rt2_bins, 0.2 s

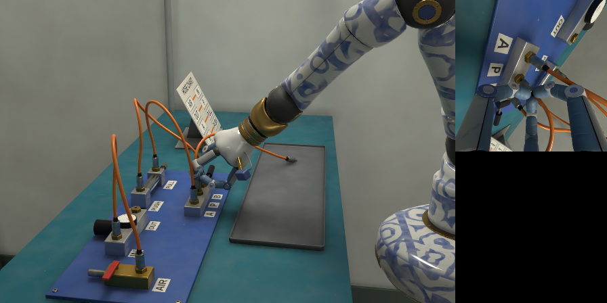R 608 -10 69, 72 -4 -69, 69 -5 72, 6, tips 0 -10 130, 10 7 133, -10 7 133. Base. Camera 385 995 497, 15 -93 -34, -99 -15 0

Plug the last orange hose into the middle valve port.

0 127 128 122 128 128 128 255 128 129 128 127 127 126 130 127 126 128 128 128
